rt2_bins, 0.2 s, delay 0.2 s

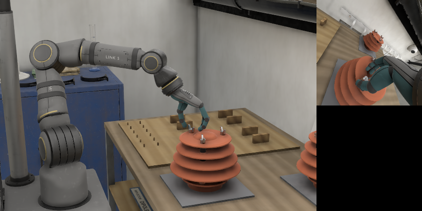R 429 -32 170, 1 0 -100, 84 -54 1, 37, tips 24 15 103, 20 65 106, 5 64 104. Base. Camera -31 -1295 628, 26 92 -28, 96 -28 -1

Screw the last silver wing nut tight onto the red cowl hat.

0 121 129 137 128 128 147 129 128 128 128 128 128 128 128 128 128 128 128 128
